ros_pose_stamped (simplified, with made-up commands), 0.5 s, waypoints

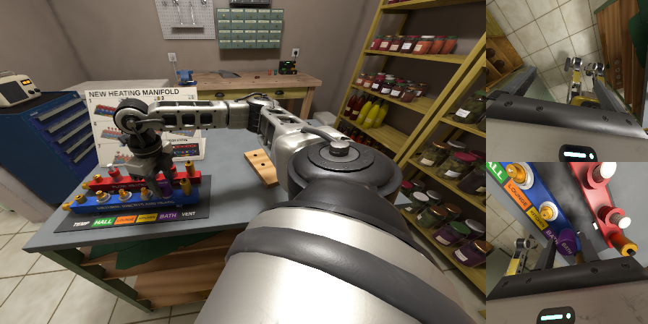R 433 -254 83, 1 0 -100, 24 -97 0, 44. L 305 264 318, 0 0 -100, 0 -100 0, 110. Base. Head -62 38. Camera 81 -76 426, 37 -69 -62, -88 -47 0
right_pose: {position: {x: 0.4332, y: -0.2540, z: 0.0826}, orientation: {x: -0.992, y: -0.123, z: -0.004, w: 0.000}}
right_gripper: {position: 0.0438}
left_pose: {position: {x: 0.3054, y: 0.2643, z: 0.3185}, orientation: {x: -1.000, y: 0.000, z: 0.000, w: 0.000}}
left_gripper: {position: 0.1100}
base: {forward: 0.0000, left: 0.0000, turn_left: 0.000}
head: {pan: -1.081, tilt: 0.669}

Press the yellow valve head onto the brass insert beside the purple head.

right_pose: {position: {x: 0.4234, y: -0.2713, z: 0.1250}, orientation: {x: -0.996, y: -0.093, z: -0.005, w: 0.001}}
right_gripper: {position: 0.0468}
left_pose: {position: {x: 0.3054, y: 0.2643, z: 0.3182}, orientation: {x: -1.000, y: 0.000, z: 0.000, w: 0.000}}
